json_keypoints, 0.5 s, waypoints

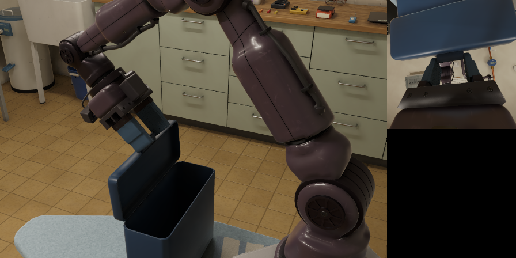R 279 164 1168, -48 -50 -72, 72 -70 0, 50. Camera -353 323 1534, 82 -31 -48, -35 -94 0
{"arm": {"points": [336.8, 223.1, 1254.7, 253.8, 188.1, 1168.0, 303.9, 139.2, 1168.0]}}

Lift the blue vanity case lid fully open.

{"arm": {"points": [342.3, 228.5, 1250.4, 257.1, 190.9, 1167.2, 306.6, 142.6, 1167.1]}}
